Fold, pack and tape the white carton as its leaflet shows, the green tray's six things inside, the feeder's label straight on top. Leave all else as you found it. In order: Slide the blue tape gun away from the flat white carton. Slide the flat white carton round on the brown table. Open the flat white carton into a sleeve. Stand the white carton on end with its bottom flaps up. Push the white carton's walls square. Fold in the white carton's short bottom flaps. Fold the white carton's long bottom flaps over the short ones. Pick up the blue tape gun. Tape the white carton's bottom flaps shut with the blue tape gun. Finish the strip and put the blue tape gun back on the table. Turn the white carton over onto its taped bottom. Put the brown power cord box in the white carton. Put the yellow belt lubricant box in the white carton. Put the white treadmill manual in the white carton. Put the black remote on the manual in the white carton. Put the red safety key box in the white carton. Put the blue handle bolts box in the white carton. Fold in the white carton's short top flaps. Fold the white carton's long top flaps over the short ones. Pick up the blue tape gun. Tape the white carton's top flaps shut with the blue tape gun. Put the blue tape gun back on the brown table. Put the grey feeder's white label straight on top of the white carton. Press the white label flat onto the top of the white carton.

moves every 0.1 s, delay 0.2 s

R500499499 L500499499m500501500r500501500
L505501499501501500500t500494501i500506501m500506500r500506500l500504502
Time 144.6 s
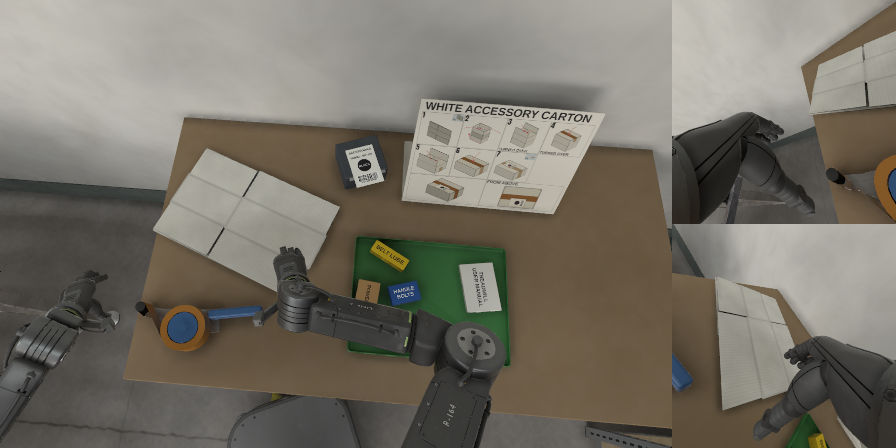C571 R473722296500600500469500595081t513490603i518589604m503590605r489590602l476588586e553670251 L377716283500600500531500405081t513510603i518411604m503410605r489410602l476412586e352673191

L513504498t500489501i500511501m500512500r500512500l500509504
L528510497503503501500t500488501i500512501m500512500r500512500
L543515496504505501500t500491500i500508500m500507500r500506500
L560521496506507501500t500487501i500506501r500505500l501504502
L574527495508508502500t500498500i500501500m500502500r500502500l501504502
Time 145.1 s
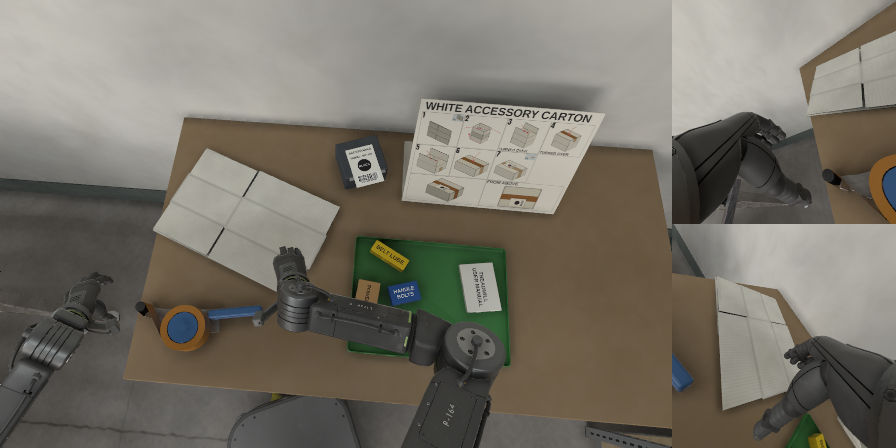C571 R472722296500600500469500595081t513490603i518589604m503590605r489590602l476588586e553670251 L380718283500600501530501405067t513501605i518421605m503421605r490420602l476419589e353674192

L584530494509509502500t500492500i500503500m500503500r500504500e538533509
L589532493510510502500t501478496i500511499m500507499e544533509
L586530493509510501500t500501500i500501500m500503500e545530509
L579527494509509501500t500507500m500501500e545527507
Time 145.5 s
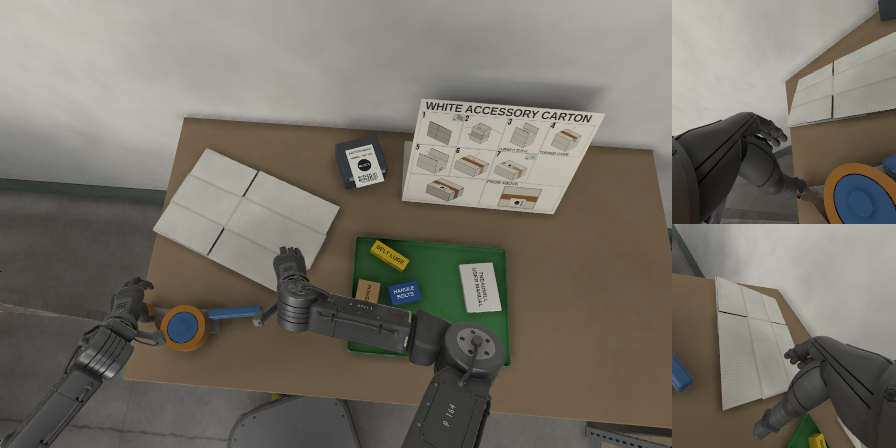C571 R473722296500600500469500595081t513490603i518589604m503590605r489590602l476588586e552670251 L401725282498600508522509403056t513493605i518426606m503424605r490425602l477424591e362683194

L564522495507507501500e538521506
L548517496506506501500
L531511497
hold
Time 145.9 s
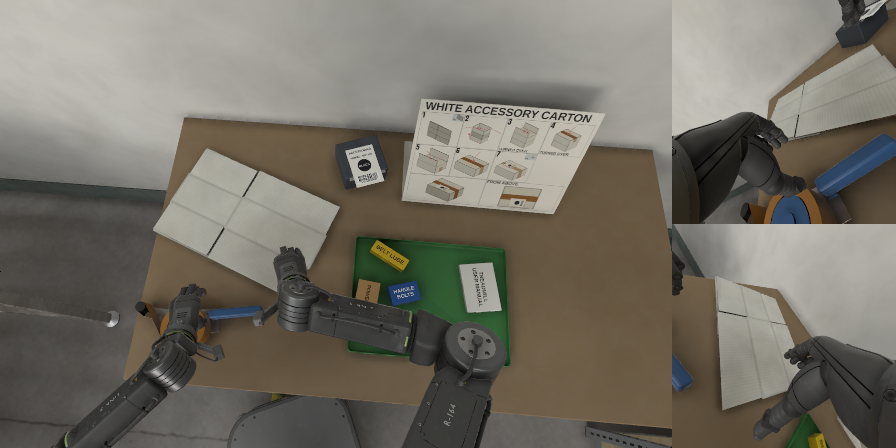C571 R473722296500600500469500595081t513490603i518589604m503590605r489590602l476588586e552670251 L426734281498598518512518402052t513492605i518427606m503427605r490426602l477425592e376692196

hold
hold
hold
hold
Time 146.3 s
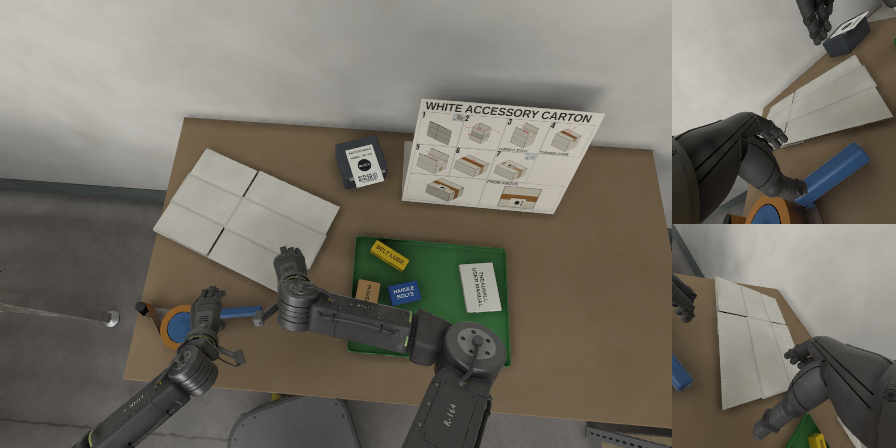C571 R473722296500600500469500595081t513490603i518589604m503590605r489590602l476588586e552670251 L434737281497598521509521403055t513494605i518427606m503427605r490426602l477425592e381694197

hold
L500499498
L499498498
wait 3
L500505499
L500512498
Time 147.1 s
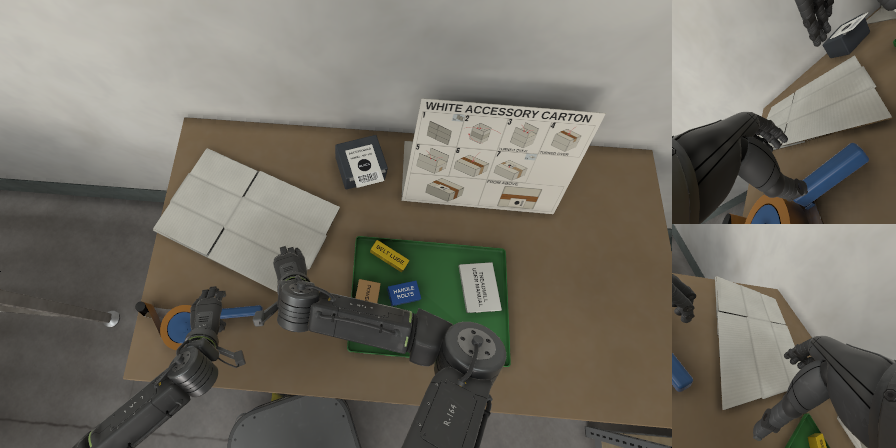C571 R473722296500600500469500595081t513490603i518589604m503590605r489590602l476588586e552670251 L434737280498598521509521403055t513494605i518427606m503427605r490426602l477425592e381694196

L500523498
L499532498
L499536498
L499536499
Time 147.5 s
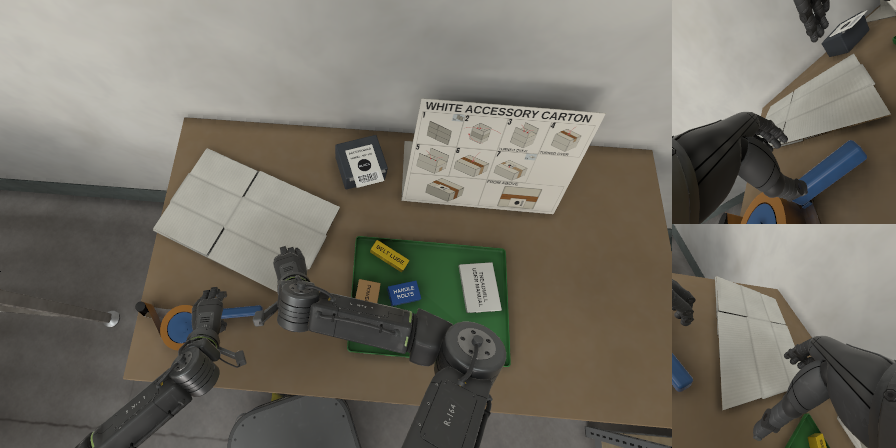C571 R473722296500600500469500595081t513490603i518589604m503590605r489590602l476588586e552670251 L434740280498598521509521403055t513494605i518427606m503427605r490426602l477425592e382695196

L499532499
L500527498e508503501
L500520498
L499514499
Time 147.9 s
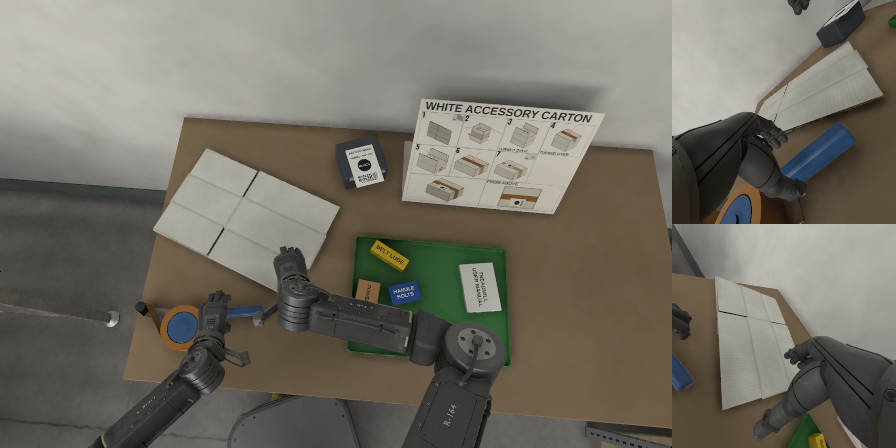C571 R473722296500600500469500595081t513490603i518589604m503590605r489590602l476588586e552670251 L434751280498598521509521403055t513494605i518427606m503427605r490426602l477425592e385697194

hold
hold
hold
hold
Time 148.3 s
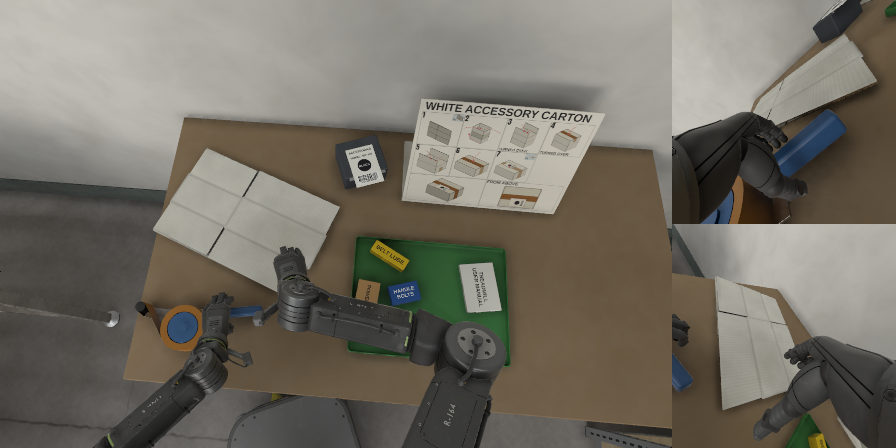C571 R473722296500600500469500595081t513490603i518589604m503590605r489590602l476588586e552670251 L433757280498598521509521403055t513494605i518427606m503427605r490426602l477425592e387698195

Lt500498500i500501500m500503500r500503500l500503500
Lt500492500i500506500m500508500r500508500l500508500
Lt500488500i500510500m500512500r500512500l499511500
Lt500489500i500510500m500512500r500512500l499511500
Lt500490500i500511500m500512500r500512500l500511500
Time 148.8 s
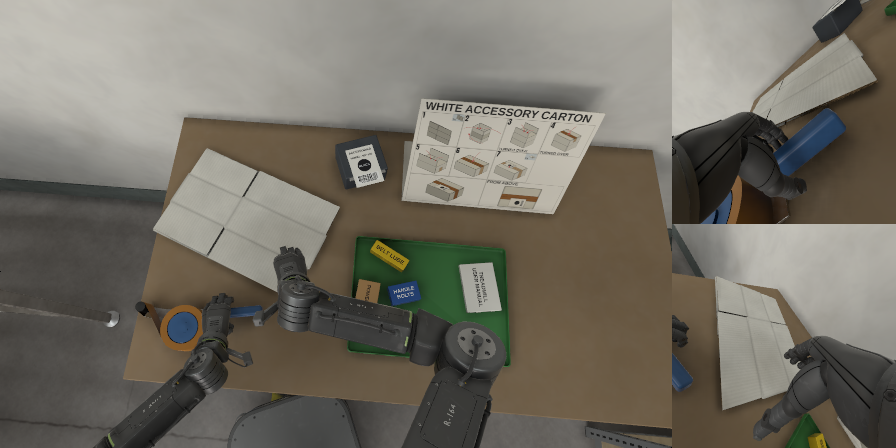C571 R473722296500600500469500595081t513490603i518589604m503590605r489590602l476588586e553670251 L433757280498598521509521403047t513490605i518430606m503432605r490431602l477430592e387698195

Lt500490500i500513500m500510500r500511500l500511500
Lt500491500i500507500m500505500r500505500l500505500
Lt500496500i500507499m500504500r500504500l500504500
Lt501485495i500508497m500504498r500503499l500502500
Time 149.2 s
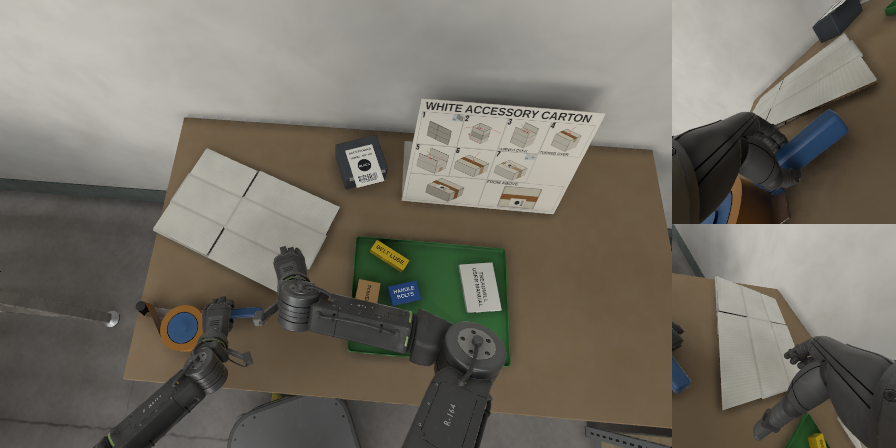C571 R473722296500600500469500595081t513490603i518589604m503590605r489590602l476588586e553670251 L433757280498598521509521403022t513479605i518444606m503445605r490445603l477443592e387698195

Lt503470487i499516494m500508497r500505498l501503499
Lt504464482i499518492m500509495r500506498l501503499
Lt504467484i499517493
Lt504466484i500519493m501511496
Lt504468484
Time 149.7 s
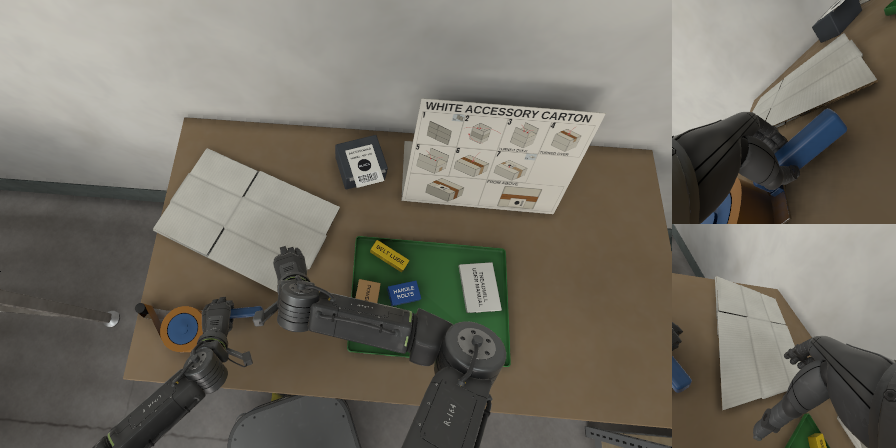C571 R473722296500600500469500595081t513490603i518589604m503590605r489590602l476588586e553670251 L433757280498598521509521403017t513476604i517447605m503447605r489446602l477444592e387698195

Lt503469486i499518493l500502500
Lt502472488i497516494m500509497
Lt501477491i498513495m500507497r501504499l500501500
L500499498t500482494i500511497m500506498r501503499
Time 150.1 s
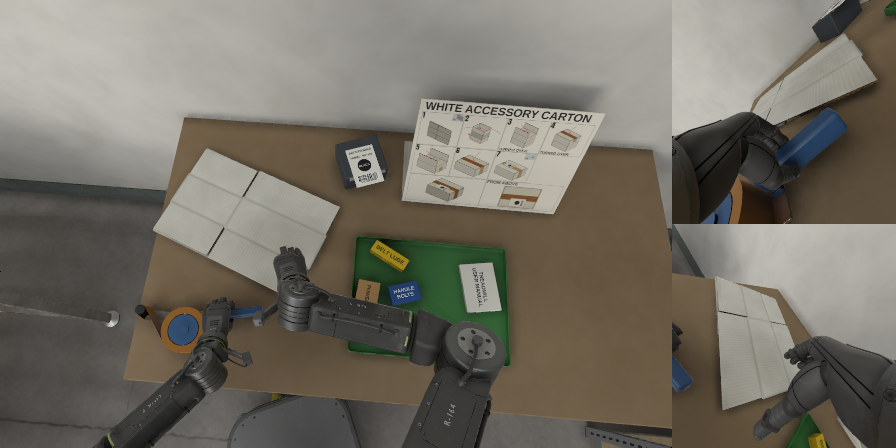C571 R473722296500600500469500595081t513490603i518589604m503590605r489590602l476588586e553670251 L433757280498598521509521403017t514476604i518447606m504447605r489447602l477445592e387698195

L497499495500502499500t500484495i500510497m500505498
L493499491500504499500t500485495i500509497
L486499484500508500500t499485496r500502499
L479500478500511500500t500484495
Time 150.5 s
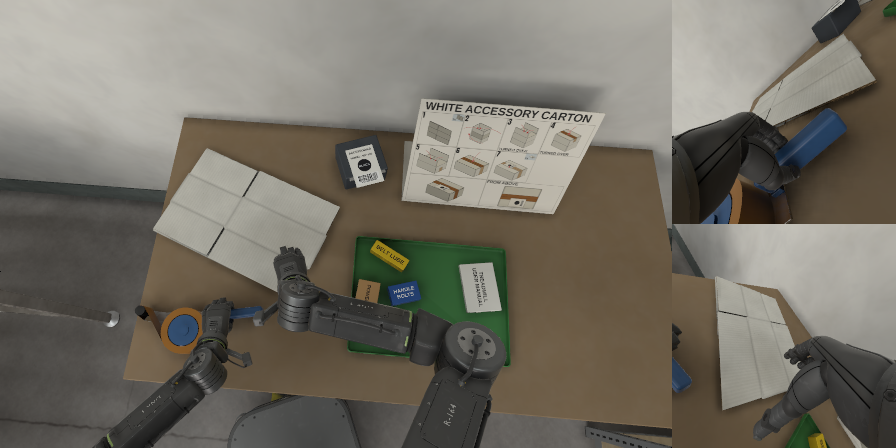C571 R473722296500600500469500595081t513490603i518589604m503590605r489590602l476588586e553670251 L433757280498598520508521402018t513477604i517447606m503447605r490447602l477445592e386698194

L474499472501513500500t500479493i499511496m500506498r500502499
L471499469500515500500t501475490i499513495m500507497l500501500
L471499469500515500500t501473490i499514495r500503499
L472499471500515500500t501472489i499515495m501508497
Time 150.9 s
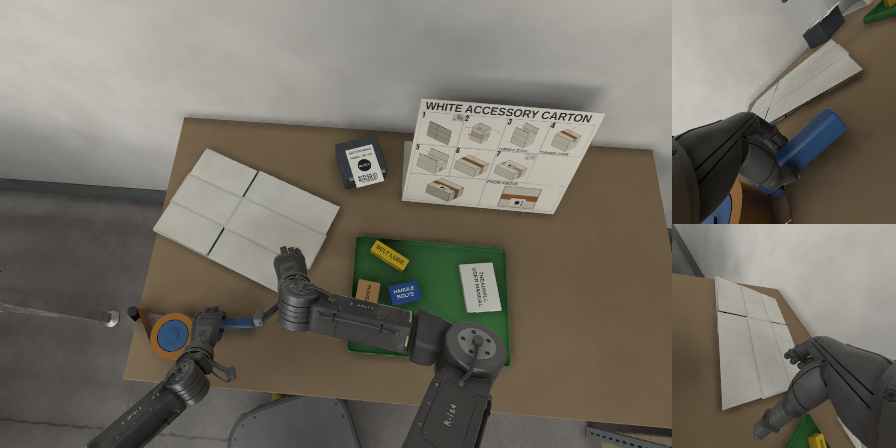C571 R473722296500600500469500595081t513490603i518589604m503590605r489590602l476588586e553670251 L427757273501598521497521402017t514477604i518447605m503447605r489447602l477445592e378696190

L477499476500512500500l500501500
L482499481500509500500t500473489
L489499488t500476491i500514495m500507497
Lt499478492i500513495l501501500
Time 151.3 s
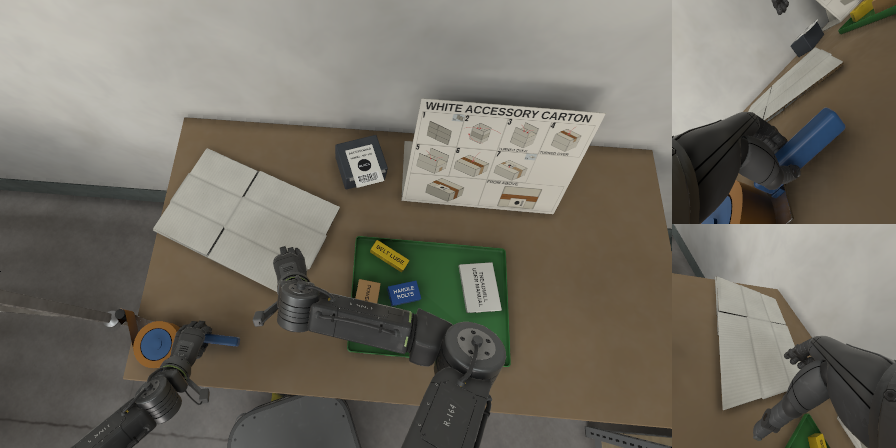C571 R473722296500600500469500595081t513490603i518589604m503590605r489590602l476588586e553670251 L419757265504598521482521404017t514476604i517447606m503447605r489447602l477446592e366690183

Lt499480493i500512496m500506497r501502500
Lt499481494i500511497
Lt498482494l500501500
Lm501506498
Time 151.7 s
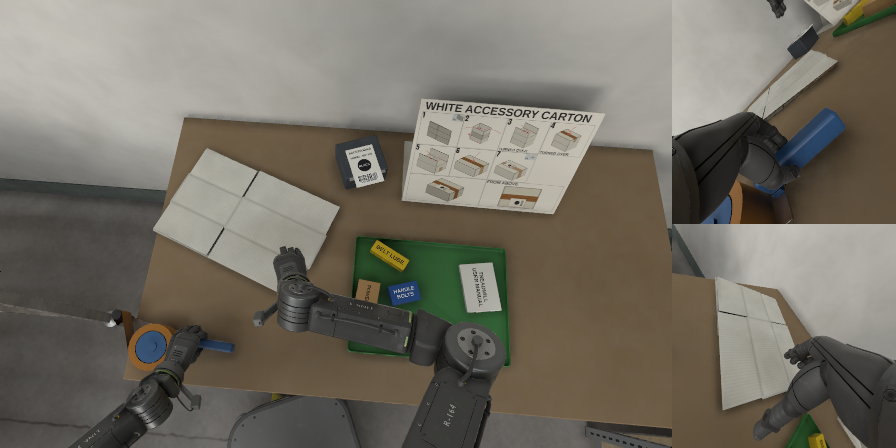C571 R473722296500600500469500595081t513490603i518589604m503590605r489590602l476588586e552670251 L417757263504598520479521405017t514477604i517447606m503447605r490447602l477446592e363689181

Lt499486496i500508497m500504498
Lt499495499i500503499m500501499r500501500l501500500
Lt500501500i500499500m500499500r500499500l500499500
Lt500501500i500498500m500499500r500498500l500498500
Lt500501500i500498500m500498500r500497500l500497500
Lt500502500i500497500m500497500r500497500l500497500
Lt500505500i500493500m500494500r500494500l500494500
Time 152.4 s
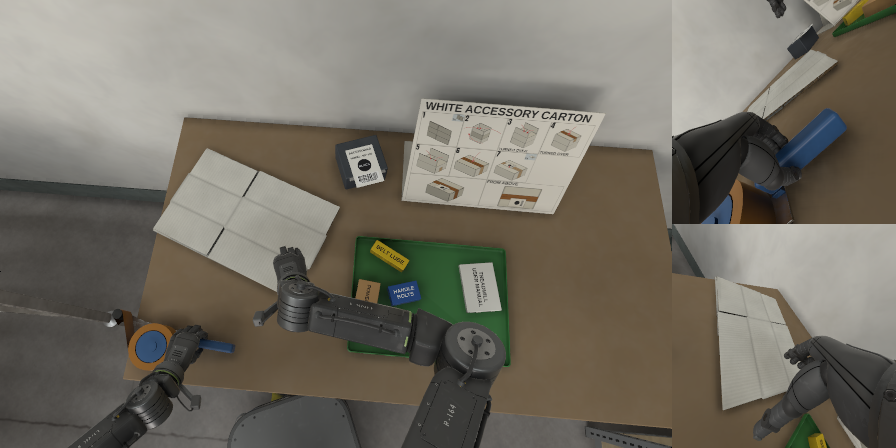C571 R473722296500600500469500595081t513490603i518589604m503590605r489590602l476588586e552670251 L417757263504598520479521404021t514479605i518445606m503446605r490446602l477445592e363688181

Lt499510499i500489499m500490500r500490500l500489500
Li500489499m500489500r500489500l500490500
Lt499506500l500492500
Ll500496500
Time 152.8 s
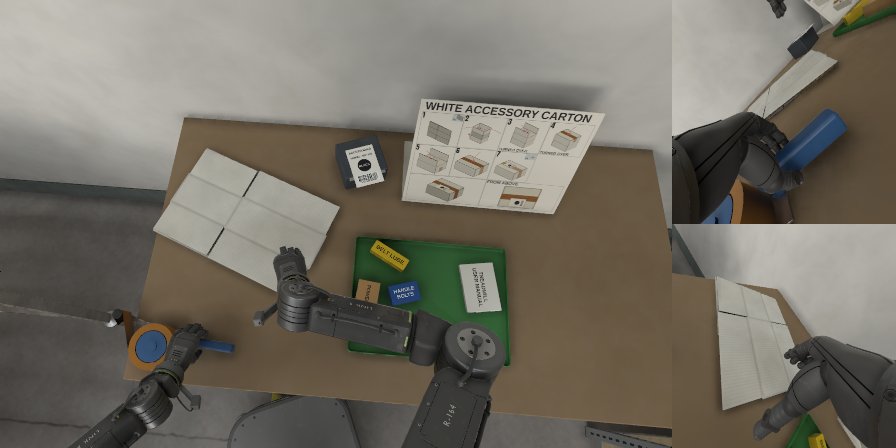C571 R473722296500600500469500595081t513490603i518589604m503590605r489590602l476588586e552670251 L417757263504598520479521405035t513486605i518437605m503438605r490438603l477436592e363688181

hold
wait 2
L500495499e496495504
L500488499
L500476499
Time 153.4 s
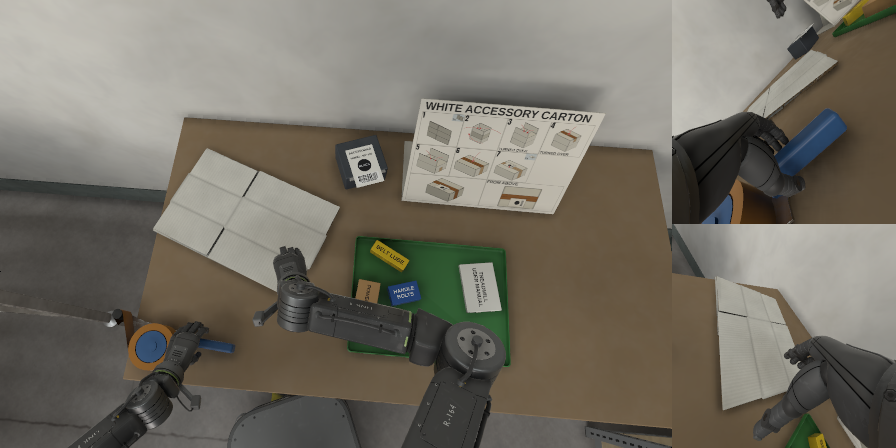C571 R473722296500600500469500595081t513490603i518589604m503590605r489590602l476588586e552670251 L417757263504598520479521405045t513490605i518432605m503432605r490432602l477430592e363688181

L500464500
L500452499
L500445499
L500449499
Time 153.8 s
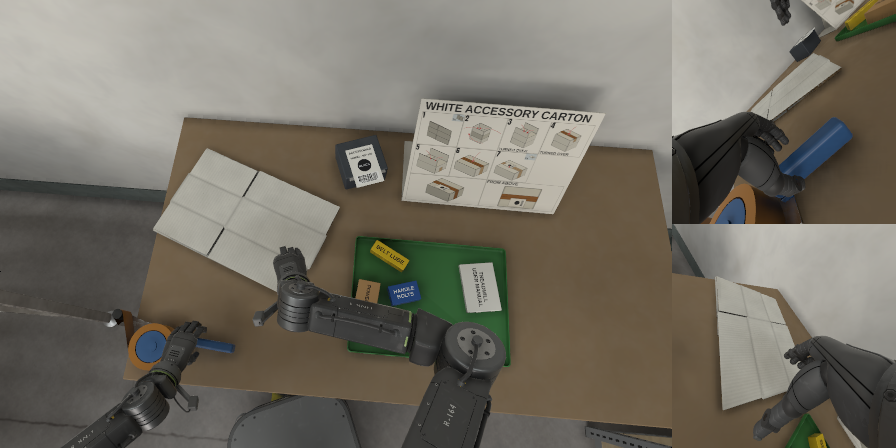C571 R473722296500600500469500595081t513490603i518589604m503590605r489590602l476588586e552670251 L417751263504598520479521404045t513490605i518432605m503432605r490432602l477430592e360686182

L500459499
L500473499
hold
hold
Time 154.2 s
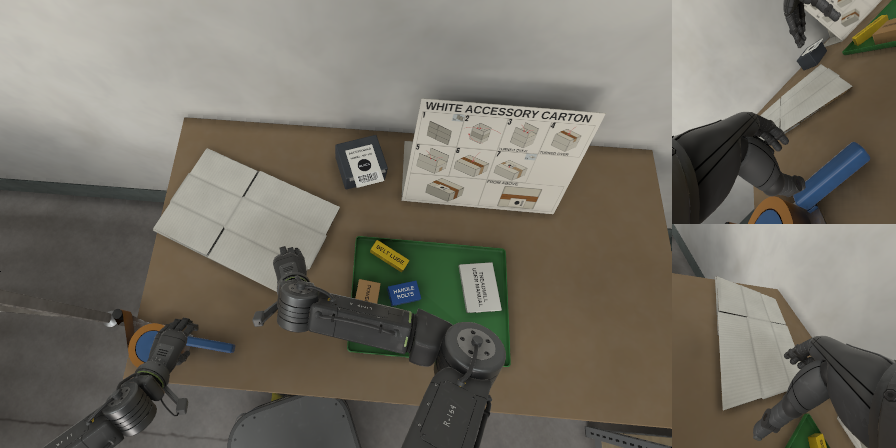C571 R473722296500600500469500595081t513490603i518589604m503590605r489590602l476588586e552670251 L417735263504598521479521405045t513490605i518432605m503432605r490432602l477430592e355680183

hold
hold
hold
Lt504498500i500497500m500499500
